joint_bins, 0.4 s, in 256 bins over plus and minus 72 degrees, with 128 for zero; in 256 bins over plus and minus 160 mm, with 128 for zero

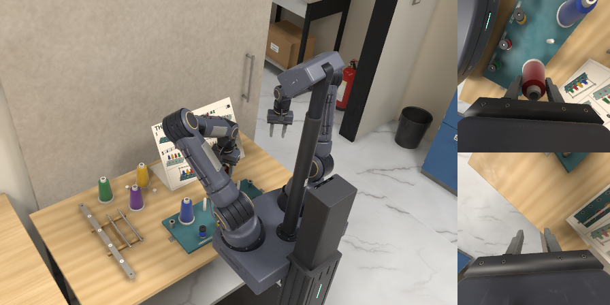R joints -12 19 -33 110 -12 48 29, 395 -334 180, -1 0 -100, 64 77 0, 43. L joints -4 36 40 118 -46 58 15, 333 24 179, 0 0 -100, 87 50 0, 48. Torso joints 574. Base. Camera -703 925 1436, 57 -51 -64, -62 -78 7

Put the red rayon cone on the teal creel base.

128 128 128 128 128 128 128 99 127 131 125 130 124 124 131 78 128 128 128 128
